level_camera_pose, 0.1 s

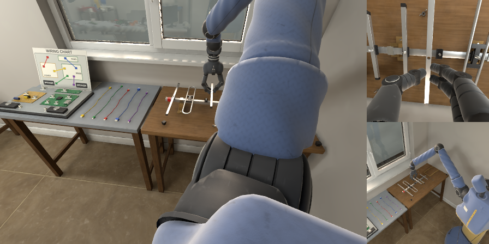R 171 515 911, 6 100 -1, -98 6 16, 6, tips 0 -15 176, 15 14 178, -15 14 178. Base. Head -63 40. Camera 653, 0 65 76, 100 0 0
R543629478506600499402506516006t500500500i500500500m500500500 B500500500 E500500

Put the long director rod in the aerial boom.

R537631478505600500401505516000t500519491i500483492m500484493
